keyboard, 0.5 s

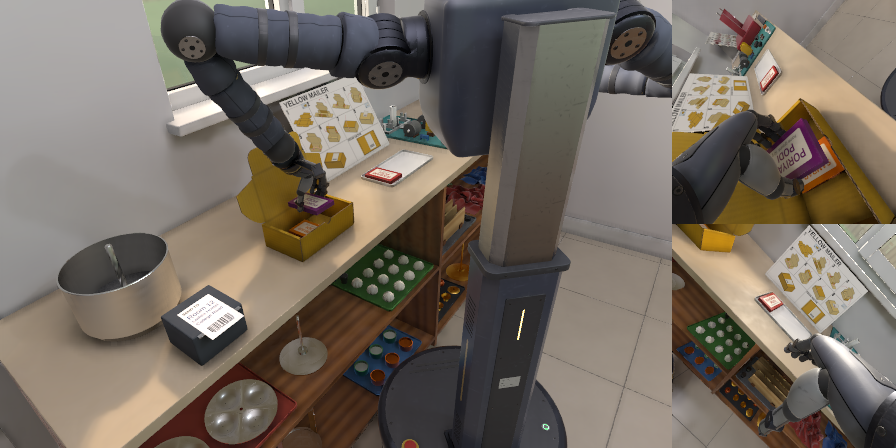R 477 510 1270, -8 100 3, -91 -9 40, 96, tips 15 -12 123, 21 106 124, 4 106 125, -12 106 122, -28 102 103. L -107 539 1008, -16 98 13, -62 1 -78, 65, tips 15 -8 125, 21 -87 125, 4 -88 126, -13 -84 122, -28 -84 109. Base. Camera 1433, -4 52 85, 100 8 0

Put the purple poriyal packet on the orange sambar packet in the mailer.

L> a9 f31 w6 x15
